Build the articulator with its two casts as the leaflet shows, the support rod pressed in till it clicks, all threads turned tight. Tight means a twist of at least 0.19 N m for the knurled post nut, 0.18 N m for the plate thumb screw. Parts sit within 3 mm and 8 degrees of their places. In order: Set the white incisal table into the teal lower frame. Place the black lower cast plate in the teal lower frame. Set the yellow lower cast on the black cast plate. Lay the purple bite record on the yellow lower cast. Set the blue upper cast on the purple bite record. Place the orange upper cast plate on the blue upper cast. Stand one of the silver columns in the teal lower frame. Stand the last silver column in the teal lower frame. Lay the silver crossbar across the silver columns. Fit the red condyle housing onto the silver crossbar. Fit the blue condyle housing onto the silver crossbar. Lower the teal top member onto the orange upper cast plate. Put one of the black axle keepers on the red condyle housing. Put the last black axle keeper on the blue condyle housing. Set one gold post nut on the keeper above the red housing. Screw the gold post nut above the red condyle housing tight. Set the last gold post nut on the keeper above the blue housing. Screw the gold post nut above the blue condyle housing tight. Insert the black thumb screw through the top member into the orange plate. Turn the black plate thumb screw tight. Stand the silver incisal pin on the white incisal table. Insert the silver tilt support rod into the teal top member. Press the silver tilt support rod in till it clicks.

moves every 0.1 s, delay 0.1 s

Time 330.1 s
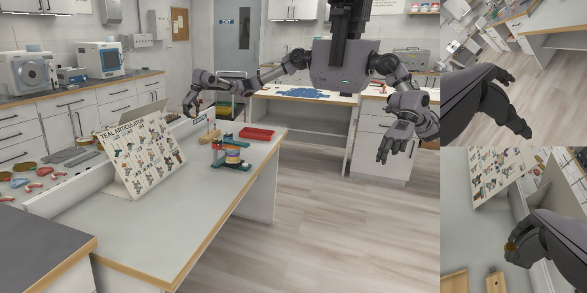C521 R465609646527595512422529445019t515530624i522563625m505563626r488542556l472540551e536579696 L653605501500600500576500565096t515510624i526397625m505396625r489460566l473463559e728599559

R530501474492465492500
R529500474491465493500
R528500474489466495500
R528500475488466496500
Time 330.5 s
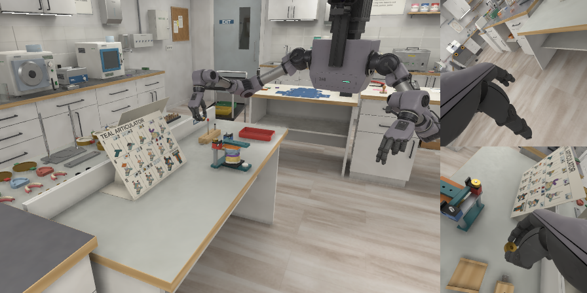C521 R476609637530594516456528415019t515529624i522563625m505564626r488543556l472540551e536580693 L653605501500600500576500565096t515510624i526397625m505396625r489460566l473463559e728599559

R527501477486467498500
R527500476485466498500
R527500477483467499500
R526500477482468500500
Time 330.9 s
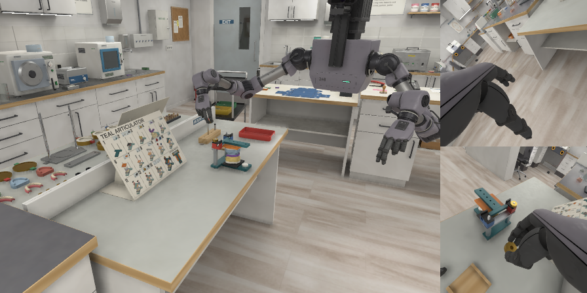C521 R487609628526596511503510401019t515529624i522563625m505564626r488543556l472540551e536581690 L653605501500600500576500565096t515510624i526397625m505396625r489460566l473463559e728599559

R525501479481470501500
R525500479480471502500
R523500482479473502500
R522501483479474502500
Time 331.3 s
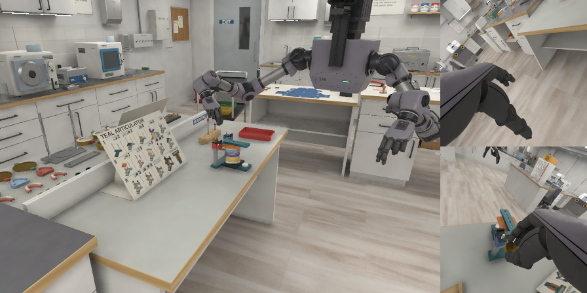C521 R498609618522597494544485412019t514529624i522563625m505564626r488543556l472540551e537584687 L653605501500600500576500565096t515510624i526397625m505396625r489460566l473463559e728599559

R519506485482478502500
R513515489488485502500
R507516495493492501500
R503510498
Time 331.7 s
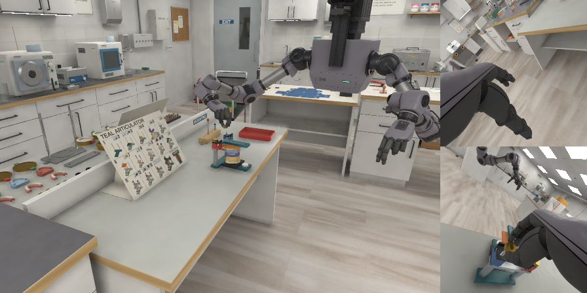C521 R505613612523595478568468434019t514529624i522563625m505564626r488543556l472540551e539587683 L653605501500600500576500565096t515510624i526397625m505396625r489460566l473463559e728599559

hold
hold
hold
R499501500
R499502501
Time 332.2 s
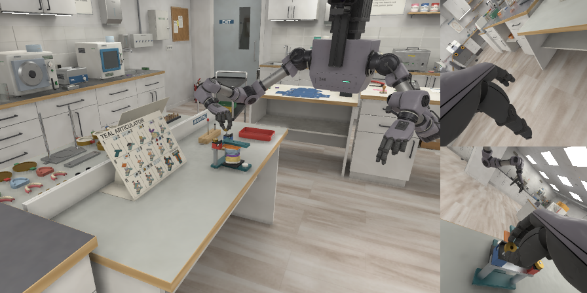C521 R505614612523595477568468434019t514529624i522563625m505564626r488543556l472540551e539587683 L653605501500600500576500565096t515510624i526397625m505396625r489460566l473463559e728599559

R500503500i500493497
hold
R501501498
R502500498500500501500
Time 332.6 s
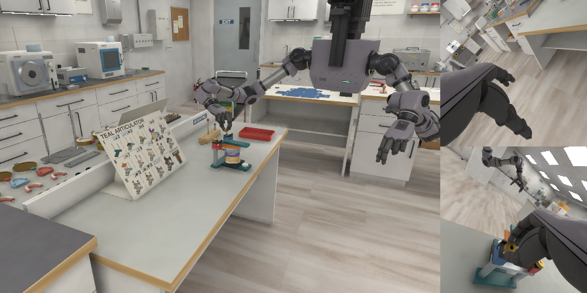C521 R505615612523595477568468434019t514529624i522562625m505563625r488543556l472540551e539587683 L653605501500600500576500565096t515510624i526397625m505396625r489460566l473463559e728599559

R502501498501500501500
R501502499502500502500
R502501498506500506500
R503501497510500510500
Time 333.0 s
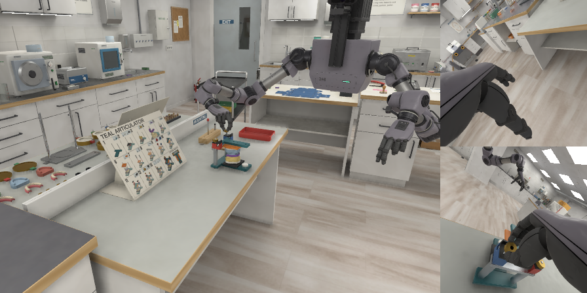C521 R506616612519596481569473433019t514529624i522562624m505563625r488543556l472540551e540589682 L653605501500600500576500565096t515510624i526397625m505396625r489460566l473463559e728599559

R504501496513499514500
R504501496514500515500
R503500497510500510500
hold
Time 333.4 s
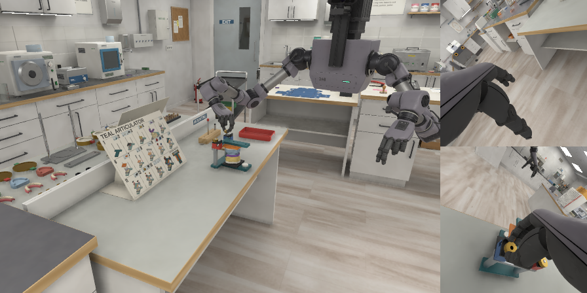C521 R507616611501600498572498431019t514529624i522562624m505563625r488543556l472540551e543593676 L653605501500600500576500565096t515510624i526397625m505396625r489460566l473463559e728599559

hold
hold
R500502500
R500503501t502514497i500495499
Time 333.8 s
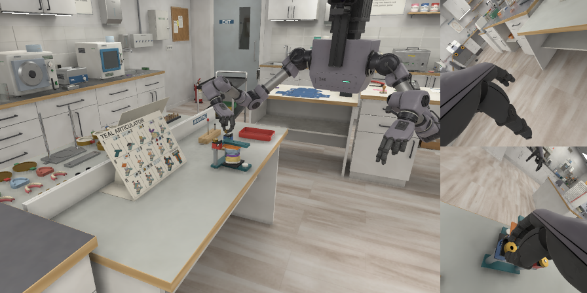C521 R506616611501600499572499431019t514529624i522562624m505563625r488543556l472540551e544593676 L653605501500600500576500565096t515510624i526397625m505396625r489460566l473463559e728599559

R501504501
R500503500
R500502500
R501501500499503500500
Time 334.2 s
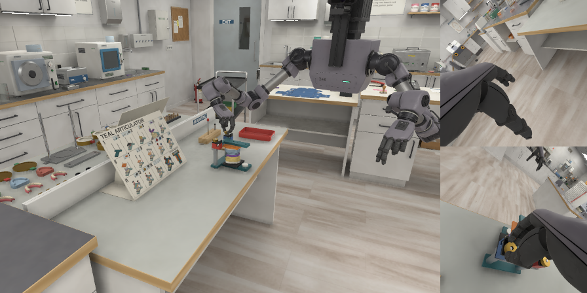C521 R506617611501600499572499431019t515529624i522562625m505563625r488543556l472540551e544593676 L653605501500600500576500565096t515510624i526397625m505396625r489460566l473463559e728599559

R501501500500518500500
R501501500500534500500
R501501500500546500500
R501501500500551500500
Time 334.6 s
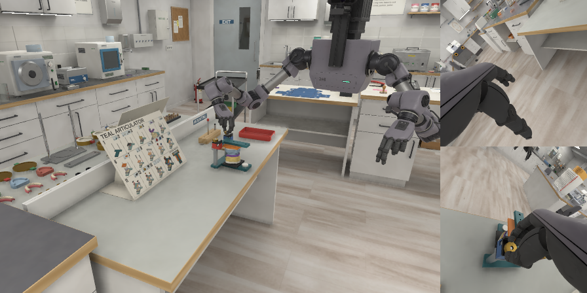C521 R507617611500600499546499411019t514529624i522562625m505564626r488543556l472540551e547595689 L653605501500600500576500565096t515510624i526397625m505396625r489460566l473463559e728599559

R501501499499553500500
R501501499499555500500
R501501499499554501500
R500501499500555501500
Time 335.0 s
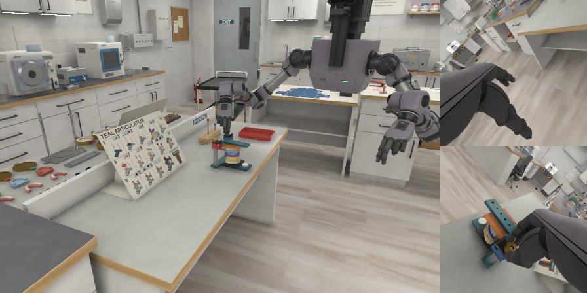C521 R507618610499600499462499407019t514530624i522563625m505564626r488543556l472540551e558603694 L653605501500600500576500565096t515510624i526397625m505396625r489460566l473463559e728599559

R500501499500554500500
R499500499500555500500
R499500500501555500500
R500501500501555500500
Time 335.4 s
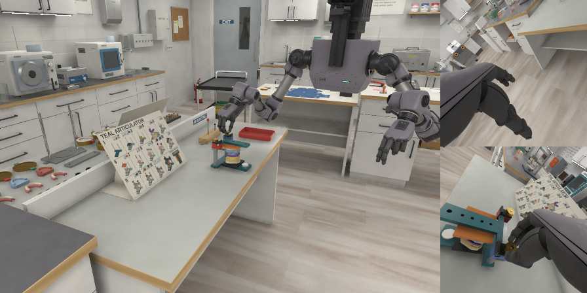C521 R506618610499600499408499460019t515529624i522563625m505564625r488543556l472540551e576615669 L653605501500600500576500565096t515510624i526397625m505396625r489460566l473463559e728599559

R500501500502555500500
R500501500502554500500
R499500500502551500500
R500500500501544501500
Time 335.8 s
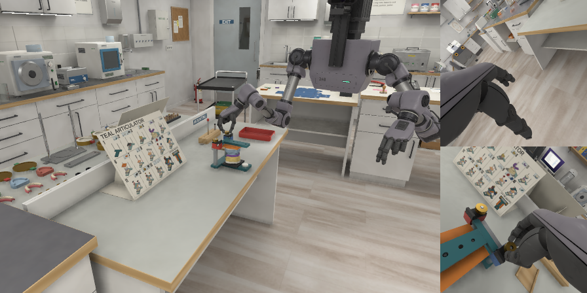C521 R506618610499600500404499526019t515530624i522563625m505564625r488543556l472540551e582612647 L653605501500600500576500565096t515510624i526397625m505396625r489460566l473463559e728599559

R500500500501527501500
R500500500501510500500
hold
hold
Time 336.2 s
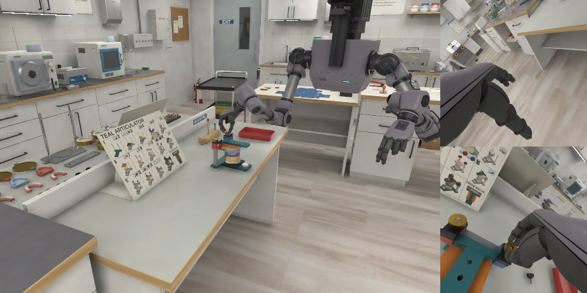C521 R506617610499600502417498556019t515530624i522563625m505564626r488543556l472540551e581610642 L653605501500600500576500565096t515510624i526397625m505396625r489460566l473463559e728599559

R500496501t502510497i500495499m500494498
R501491501499497500500t500503499i500498499m500498499
R501492501499482500500t500499500i500500499m500501500
R501497500500466500500i500503500
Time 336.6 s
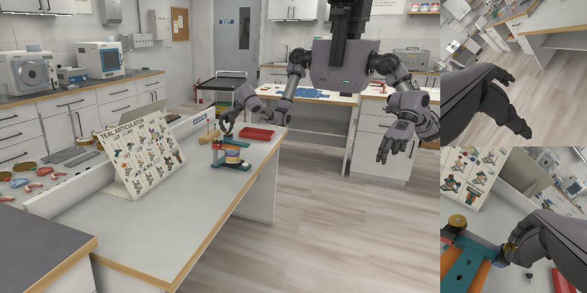C521 R506615610499600500412499547013t515533623i522561624m505562625r488543556l472540551e581610643 L653605501500600500576500565096t515510624i526397625m505396625r489460566l473463559e728599559

R501500500500454500500t500494501i500505501m500505501r500498504l500498503
R500500500500448500500r500499505l501498505
R500500501499446500500r500499505l501498506
R500500501499446500500r500499505l500499505
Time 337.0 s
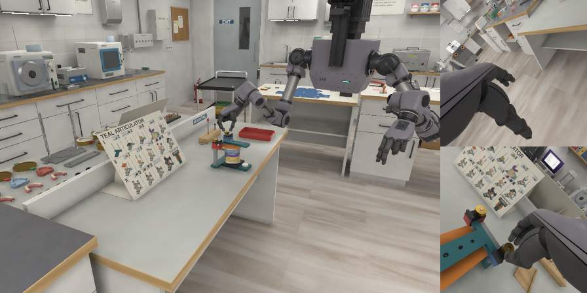C521 R506615610499600501401499488023t515527624i522565625m505566626r488542560l473538555e579615661 L653605501500600500576500565096t515510624i526397625m505396625r489460566l473463559e728599559

R501499500499445500500r500499505
R501499500499446500500r500499504l500500502
R501500501499445499500
R501500501500445499500
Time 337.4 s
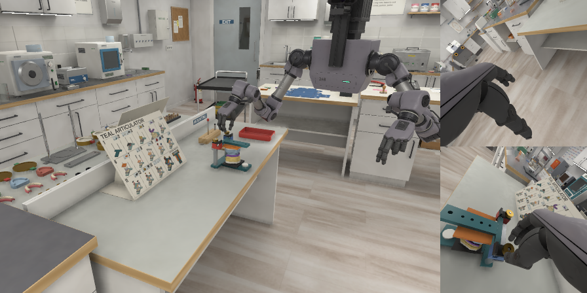C521 R506615610498600500439499420024t515527624i522566625m505567626r489541565l473538559e561606690 L653605501500600500576500565096t515510624i526397625m505396625r489460566l473463559e728599559

R500500501499446499500
R499499501499446498500
R498499501499446498500
R499499500499445499500
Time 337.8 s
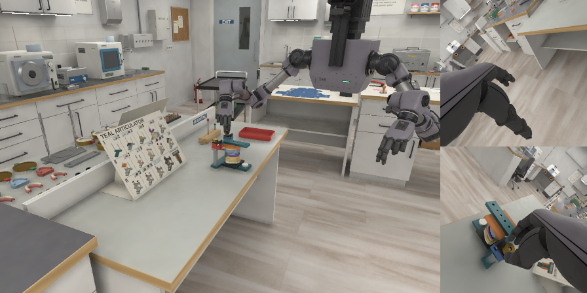C521 R507615611500600499522499403024t515527624i522566625m505567626r489540566l473538559e547594693 L653605501500600500576500565096t515510624i526397625m505396625r489460566l473463559e728599559

R499501500499449499500
R499502500500457499500
R500501500501472499500
hold
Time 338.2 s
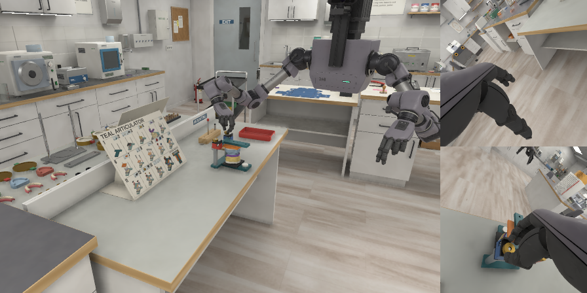C521 R506616611501600498574498433024t515527624i522566625m505567626r489540566l473538559e543593675 L653605501500600500576501565096t515510624i526397625m505396625r489460566l473463559e728599559

hold
hold
R500503500t500502500i500499500m500497499
R500505500500504500500t500505500i500496500m500494499
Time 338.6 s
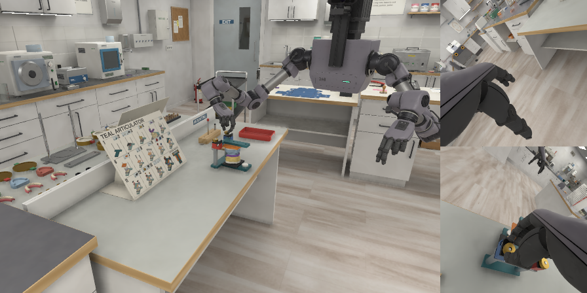C521 R506616611501600499575499434024t515527624i522566625m505567626r489540566l473538559e543593674 L653605501500600500576500565096t515510624i526397625m505396625r489460566l473463559e728599559

R500504500500518500500m500494500
R500502500500535500500t499500500i500496500m500496500
R501502500500547500500t500506498i500499499m500499499
R501502500500553500500t501508498i500498499m500498498r500500498l500500498
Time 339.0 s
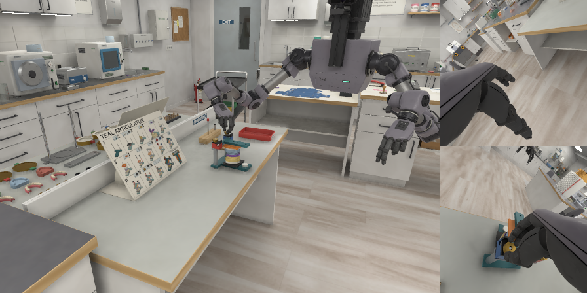C521 R506617611500600500540499408019t514528625i522563625m505563626r489540566l473538559e546594688 L653605501500600500576500565096t515510624i526397625m505396625r489460566l473463559e728599559

R501502500499555500500t502508498i500499499r500500497
R501501499499556500500t502508499i500497500m500496499l500500497
R501501499499556500500i500496499r500500497
R501501498499557501500l500501498
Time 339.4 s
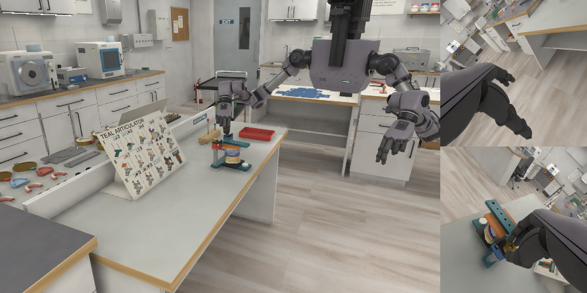C521 R506617611500600499464499407018t514530625i522563625m505563625r489541562l473538556e557602694 L653605501500600500576500565096t515510624i526397625m505396625r489460566l473463559e728599559

R500501499500557501500
R500501499500556500500
R500502499500556500500
R500502499501557500500
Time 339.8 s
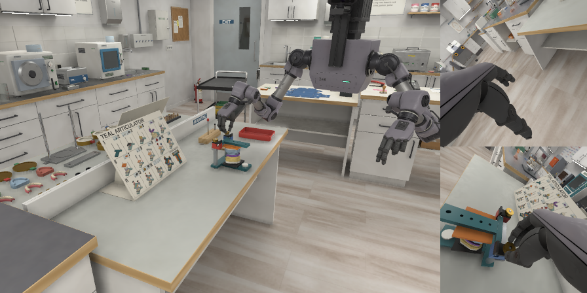C521 R506617610499600498412499453017t514529625i522562625m505561625r489541561l473539555e576615668 L653605501500600500576500565096t515510624i526397625m505396625r489460566l473463559e728599559

R500502499501556500500t503509497i500499500m500499499
R500502499501557500500
R500502499502551501500
R500501499502545501500
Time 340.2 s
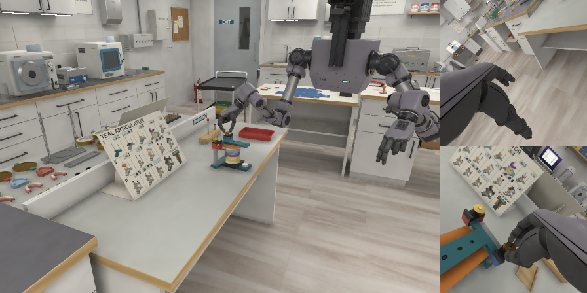C521 R506617610499600500408499539017t515530624i522562625m505562624r489541561l473539555e582612646 L653605501500600500576500565096t515510624i526397625m505396625r489460566l473463559e728599559

R500501500501527500500
R499501500500512500500
Rt500506499i500498500m500497500
hold
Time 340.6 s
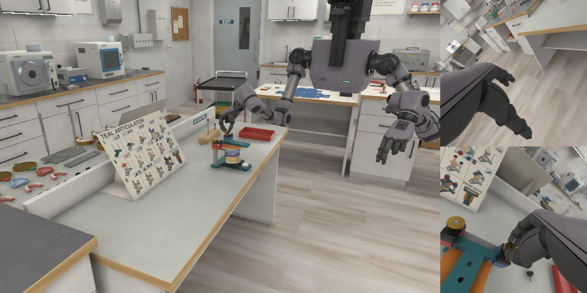C521 R506617610498600500420499560014t516533623i522562625m505562624r489541561l473539555e580609641 L653605501500600500576500565096t515510624i526397625m505396625r489460566l473463559e728599559

hold
R501499500t500502500i500500499m500500499r500500501l500499501
R501495500501496500500t500498500i500503500m500503500r500500503l500499503
R500495500500482500500t499494501i500505501m500504501r500500505l500499504
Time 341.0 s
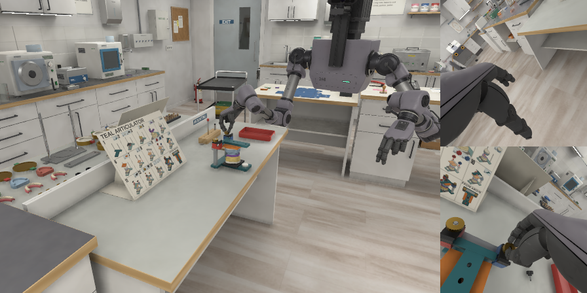C521 R506616610498600501419498558013t516534623i522562624m505562625r489540562l473538556e580609641 L653605501500600500576500565096t515510624i526397625m505396625r489460566l473463559e728599559

R500498500500466500500m500504501
R501501501500453500500
R501500501500447500500i500501500
R500499501500445500500
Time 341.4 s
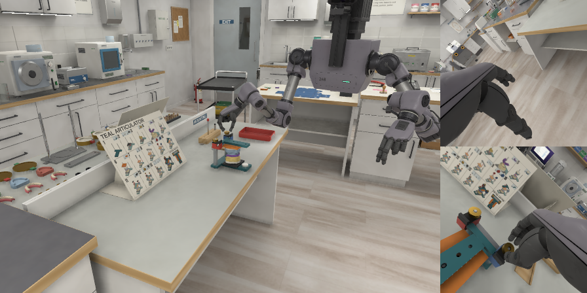C521 R506615610499600500400499491023t515528624i522566626m505566626r489541566l473538559e581614654 L653605501500600500576500565096t515510624i526397625m505396625r489460566l473463559e728599559

R500499500500444500500
R501500500499445500500
R501500501499443500500
R501500501500444499500
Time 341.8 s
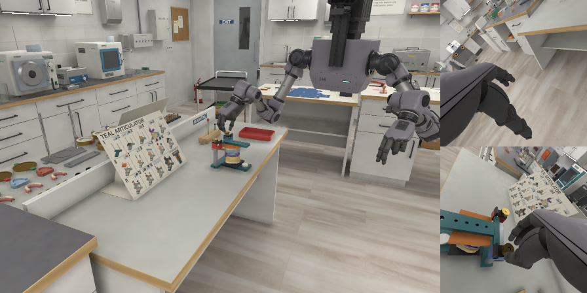C521 R506615610498600500430498429023t515527625i522566626m505566626r489541566l473538559e567611682 L653605501500600500576500565096t515510624i526397625m505396625r489460566l473463559e728599559

R501499501500445498500
R501499501499445498500
R499499502499446498500
R498499501499446499500
